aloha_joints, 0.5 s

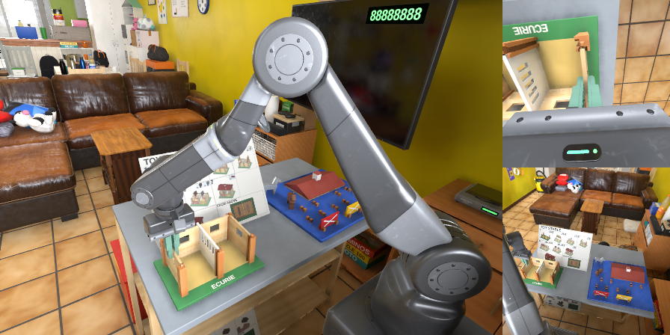R joints -45 51 78 0 51 44, 495 347 867, 0 0 -100, -2 100 0, 5. Torso joints 465. Base. Camera -46 508 1383, 73 -53 -44, -57 -82 6
[-0.790, 0.886, 1.363, -0.001, 0.889, 0.771, 0.04, 0.465, 0.000, 0.000, 0.000]

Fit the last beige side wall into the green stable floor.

[-0.789, 0.901, 1.365, 0.000, 0.873, 0.770, 0.00, 0.465, 0.000, 0.000, 0.000]
